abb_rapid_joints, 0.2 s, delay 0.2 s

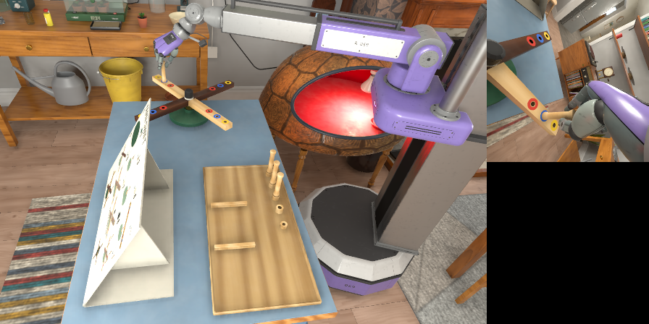R joints -3 91 297 21 -53 -69, 962 97 149, 32 -22 -92, 55 83 -1, 0, tips 15 37 122, 15 66 123, 7 32 70, -8 28 65, -17 31 57. Torso joints 640. Camera 427 1177 730, 13 -73 -67, -97 -24 8
MoveAbsJ [-3.0,90.9,297.3,21.5,-52.6,-68.6], vmax, fine, tool0;
g_MoveTo 0.0;
Set_thumb [15.3,36.8,122.1];
Set_index [15.4,65.7,122.7];
Set_middle [7.0,32.1,70.3];
Set_ring [-7.8,28.2,65.0];
Set_little [-16.8,31.0,56.7];
Set_torso [640.4];

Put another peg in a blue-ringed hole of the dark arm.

g_MoveTo 20.8;
Set_thumb [15.3,20.8,122.1];
Set_index [15.4,78.7,122.7];
Set_middle [7.0,34.1,79.2];
Set_ring [-7.9,29.1,73.8];
Set_little [-17.2,31.8,68.2];
